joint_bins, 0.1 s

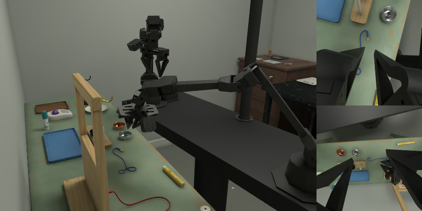R joints 61 15 58 0 106 57, 268 -98 317, 1 2 -100, -6 100 2, 66. L joints 50 40 58 19 57 125, 415 -44 135, 7 -50 -86, -98 10 -14, 20. Camera 861 808 571, -52 -78 -34, -83 56 -1

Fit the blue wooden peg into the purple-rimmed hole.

128 128 128 128 128 128 255 130 137 124 132 115 143 76
